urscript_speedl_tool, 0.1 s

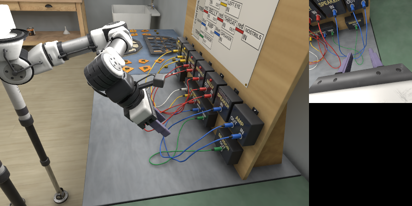R 41 377 423, 64 76 12, 19 -1 -98, 48. Base. Camera 574, 3 58 81, 100 -5 0

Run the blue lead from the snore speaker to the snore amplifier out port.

speedl(in_tool([-0.071, -0.002, -0.020, 0.00, 0.00, 0.00]), a=5)
rq_move(143)
set_base([0.000, 0.000, 0.00])
